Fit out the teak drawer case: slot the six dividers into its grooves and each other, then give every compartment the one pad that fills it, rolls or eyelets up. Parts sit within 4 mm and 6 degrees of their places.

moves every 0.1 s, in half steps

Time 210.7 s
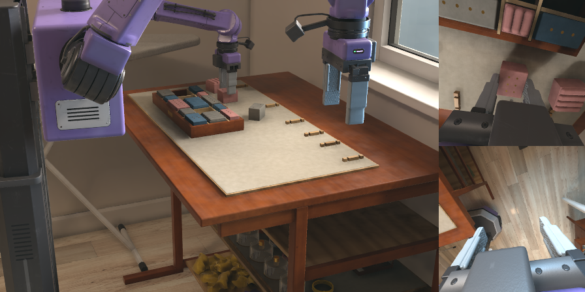C522 R552594518500600500521500402094e480525559 L507661765500600500458500591044e426587748

L499476497500502500490
L497452491
L487428462
L473424430
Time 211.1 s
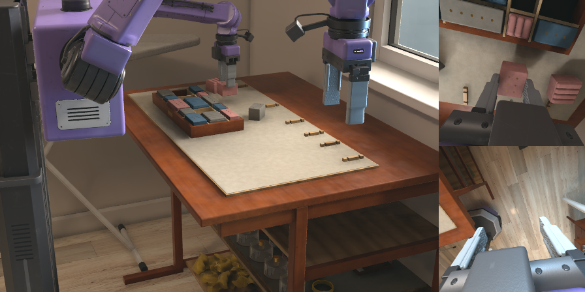C522 R552594518500600500521500402094e480525559 L506652761500600501459500591044e424585748

L461440398
L454460380
L452484369499502502500
L453494368
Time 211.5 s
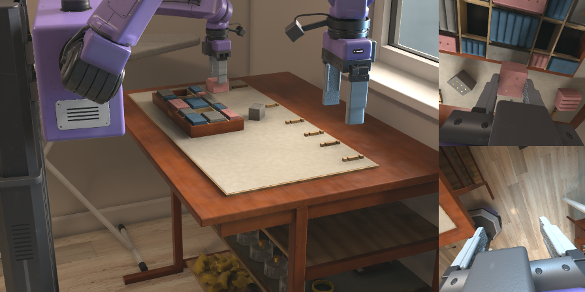C522 R552594518500600500521500402094e480525559 L498646740501600501460499592044e415584749

L451500367
L452502372497502501500
L460508392
L470516421
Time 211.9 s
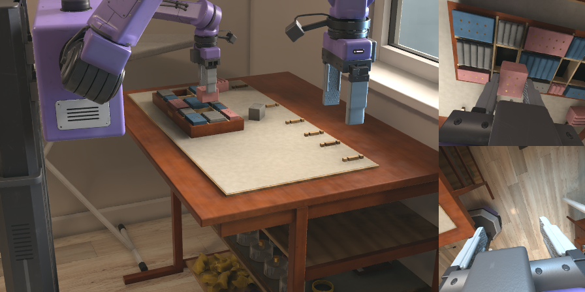C522 R552594518500600500521500402094e480525559 L490646719501600501461500592044e412585749

L484514457
L493510483499500502500
L498502496
hold
hold
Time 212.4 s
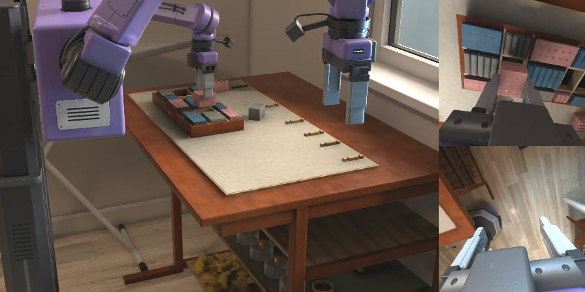C522 R552594518500600500521500402094e480525559 L489648716500600500461500592044e412585749

L501514498499500502500
L503528499
L502538501
L502536501
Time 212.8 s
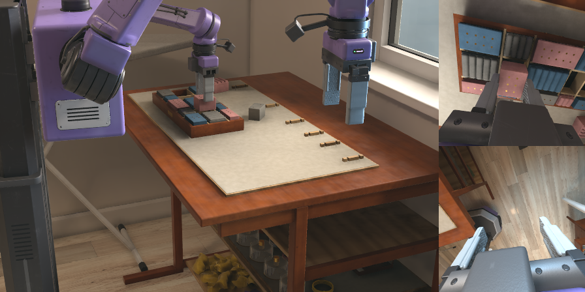C522 R552594518500600500521500402094e480525559 L489651715499600499461500592044e413585749

L500532500500500500500
L498528499
L500522500
L500516500
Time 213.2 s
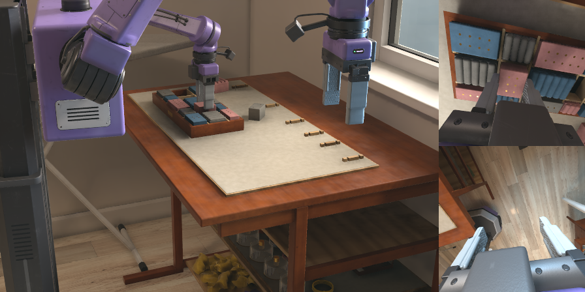C522 R552594518500600500521500402094e480525559 L489657716499600499461500592044e414586749

hold
hold
hold
L500500500499500502510
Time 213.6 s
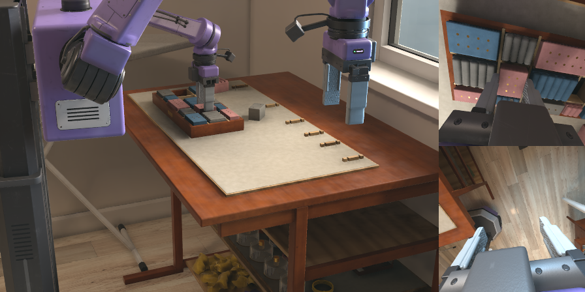C522 R552594518500600500521500402094e480525559 L489658715499600500461500592044e414586749

L500500500500500500509
hold
L500500500500500500500
L499492504500498500500
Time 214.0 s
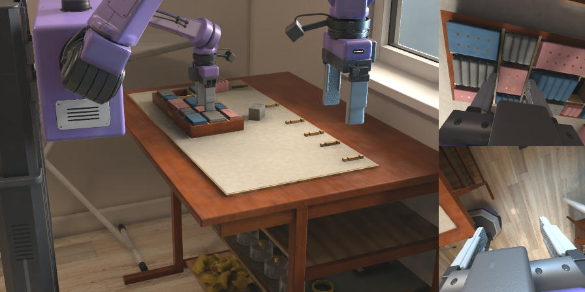C522 R552594518500600500521500402094e480525559 L489658715499600499461500592053e414586749

L500478510500494500500
L503468534500478500500
L508470566500456500500
L512480598500436500500
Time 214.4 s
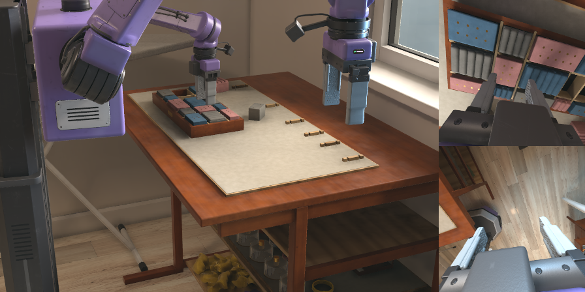C522 R552594518500600500521500402094e480525559 L490653721499600499450500587053e412586749

L514490614500428500500
L515496620500424500521
L514500617500424500500
L514500617500424500500
